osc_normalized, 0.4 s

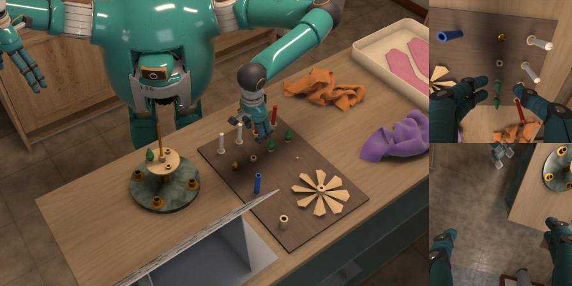R 351 -344 369, 0 0 -100, 64 77 0, 126, tips 0 -75 146, 12 74 147, -12 74 147. L 412 261 155, -14 12 -98, -87 -50 7, 36, tips 0 27 145, 12 -26 147, -12 -26 147. Base. Camera 1303 39 1115, -66 8 -74, 12 99 0

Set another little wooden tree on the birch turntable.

[0.000, 0.000, 0.000, 0.000, 0.000, 0.000, -1.00, 0.000, 0.000, 0.000, 0.000, 0.000, 0.000, 0.000, 0.000, 0.000, -0.212, 0.337, -0.312, -0.003, 0.005, 0.314, 0.42, 0.000, 0.000, 0.000, 0.000, 0.000, 0.000, 0.000, 0.000, 0.000, 0.000, 0.000, 0.000]
